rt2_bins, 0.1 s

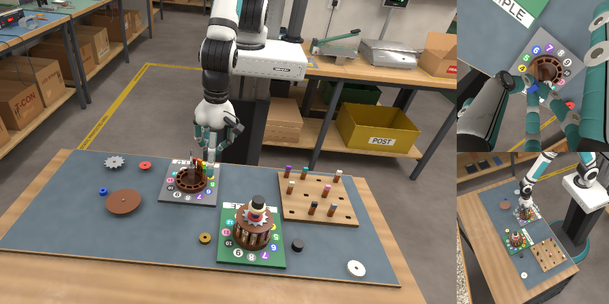R 491 -60 182, 0 1 -100, -28 -96 -1, 6, tips 0 -11 147, 100 -32 140, 6 8 147, -7 9 147, -91 -29 145. Base. Camera 1102 -19 639, -80 0 -60, -6 99 8

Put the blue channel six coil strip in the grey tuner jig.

0 127 122 120 128 128 117 255 128 128 128 128 128 128 128 128 128 128 128 128 128 128 128 128 128 128
